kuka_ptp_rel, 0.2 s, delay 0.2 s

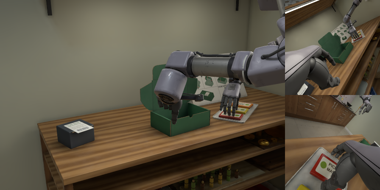R joints -31 35 100 73 -65 -95, 178 -349 40, 0 0 -100, 10 100 0, 83, tips 15 -2 124, 25 96 125, 5 96 125, -15 97 122, -38 96 107. L joints -27 43 120 91 -54 -71, 299 241 198, 13 -35 -93, -31 87 -37, 21, tips 15 -21 124, 23 -72 125, 5 -44 74, -11 -40 66, -27 -38 59. Torso joints 611. Base. Camera 9 1108 525, 41 -87 -27, -91 -42 -3

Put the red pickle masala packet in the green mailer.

R: PTP_REL {A1 0.05, A2 -0.12, A3 -0.27, A4 -0.03, A5 0.03, A6 -0.24}
R: GRIP(83.1)
